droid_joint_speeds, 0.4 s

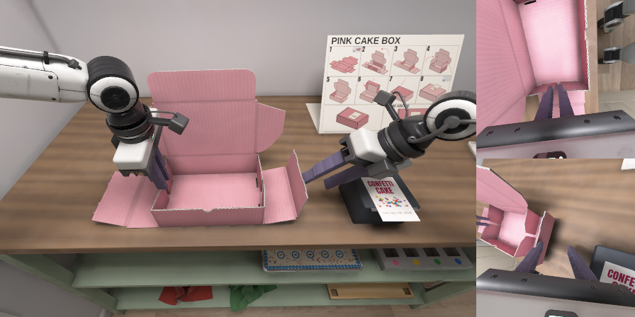R joints 108 63 -119 113 -75 46 -144, 469 -186 940, 22 47 -85, 15 -88 -45, 64. L joints 116 37 -124 107 99 -64 -26, 473 178 935, 12 0 -99, -99 -1 -12, 13. Torso joints 372. Base. Head 0 46. Camera 149 0 1342, 70 0 -72, 0 -100 0

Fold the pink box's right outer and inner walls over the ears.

[0.12, -0.11, -0.06, 0.27, -0.45, -0.31, 0.51, 0.47, 0.01, 0.00, 0.01, 0.00, 0.01, -0.01, 0.00, 0.90, -0.007, 0.000, 0.000, 0.000, 0.00, 0.00]
